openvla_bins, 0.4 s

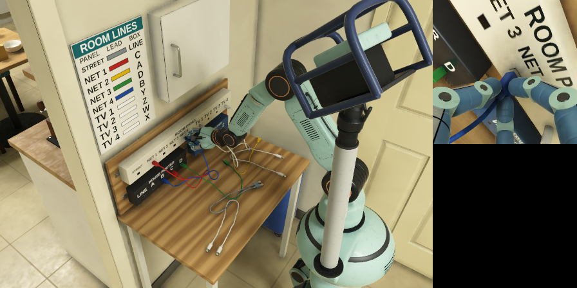R -107 -19 1563, -70 6 72, 31 -87 37, 11, tips 0 -13 147, 11 7 147, -12 7 147. Base. Camera 1200, -1 -76 -64

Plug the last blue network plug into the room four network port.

128 128 128 128 128 128 12 128 126 128 124 125 128 127 129 128 128 128 128
